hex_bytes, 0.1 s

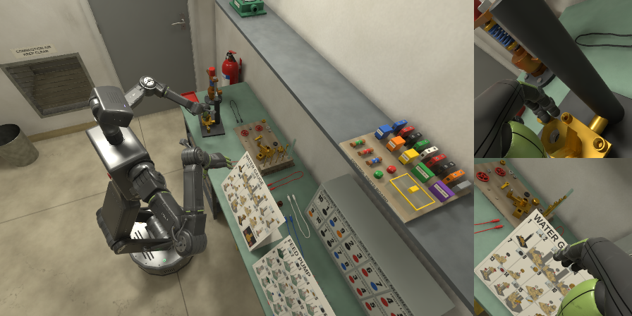R -57 909 615, 0 100 -1, 78 1 62, 96, tips 15 -12 123, 21 106 124, 4 106 125, -13 107 122, -28 104 102. L -160 1198 1257, 2 99 14, -22 14 -97, 52, tips 15 -13 124, 23 -80 125, 6 -81 125, -10 -40 66, -21 -39 60. Base. Camera 2114, 3 80 60, 100 -4 0

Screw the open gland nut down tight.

8008008008008008000008008008008008008008008008008008008008008008008008008008008008007837FE7DC7FE800821800800821800800800800800800800800800800
